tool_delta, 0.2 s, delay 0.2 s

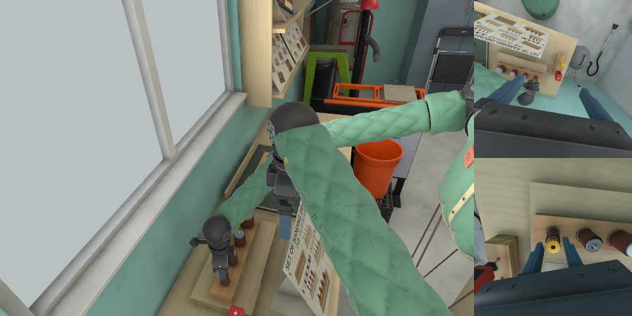R -106 911 599, 0 100 0, -1 0 100, 37. L 80 475 446, 0 100 0, -26 0 -97, 110. Base. Camera 1058, -4 59 81, 100 6 0

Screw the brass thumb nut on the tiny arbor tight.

R500501500501500397500 L500500500 B500500500
